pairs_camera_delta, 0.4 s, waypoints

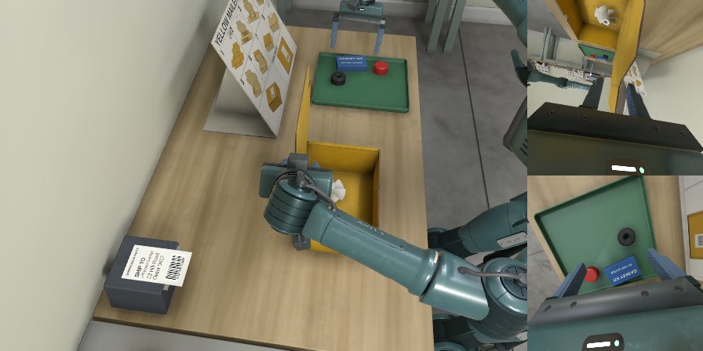R 250 -354 1469, -7 84 54, -97 -18 15, 108. L 63 -14 936, 13 -27 95, -99 -11 10, 40. Base. Camera 909, 0 -70 -72

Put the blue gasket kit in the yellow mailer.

R: position x=+11 y=-42 z=+50 rotation rx=+1.6 ry=-8.1 rz=-10.6 | L: position x=+0 y=+0 z=+0
